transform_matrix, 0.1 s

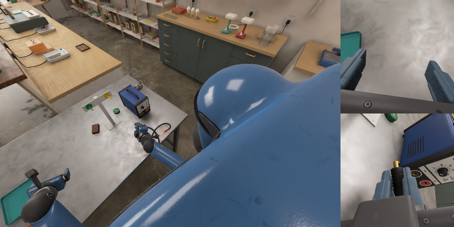R 531 -232 882, 89 -25 -38, 22 -50 84, 19. L 549 225 976, 74 2 -67, -24 -93 -29, 94. Base. Camera 79 -55 1618, 39 -44 -81, -75 -66 0
right matrix: 0.397 0.218 0.892 0.531 0.830 -0.499 -0.248 -0.232 0.391 0.839 -0.379 0.882; gripper: 0.019
left matrix: 0.625 -0.236 0.744 0.549 -0.372 -0.928 0.019 0.225 0.686 -0.289 -0.668 0.976; gripper: 0.094
base: 0.000 0.000 0.000

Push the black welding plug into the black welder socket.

right matrix: 0.482 0.124 0.867 0.534 0.822 -0.405 -0.400 -0.254 0.302 0.906 -0.297 0.877; gripper: 0.000
